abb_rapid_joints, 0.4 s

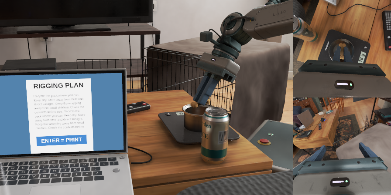R joints -26 45 104 -65 42 -81, 406 -334 220, 54 75 -38, 77 -62 -13, 110. L joints -37 32 113 -6 -66 -96, 258 482 97, 26 45 -86, 87 -50 0, 11. Torso joints 629. Camera -125 1355 407, 51 -80 -31, -84 -54 1
T_ROB_R: MoveAbsJ [-26.3,45.2,103.7,-64.6,41.8,-81.4], vmax, fine, tool0;
T_ROB_R: g_MoveTo 110.0;
T_ROB_L: MoveAbsJ [-37.2,32.2,112.7,-5.7,-66.3,-95.9], vmax, fine, tool0;
T_ROB_L: g_MoveTo 10.8;
Set_torso [628.7];

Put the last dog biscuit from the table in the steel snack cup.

T_ROB_L: MoveAbsJ [-34.8,28.2,105.7,-8.2,-61.2,-98.0], vmax, fine, tool0;
T_ROB_L: g_MoveTo 6.8;
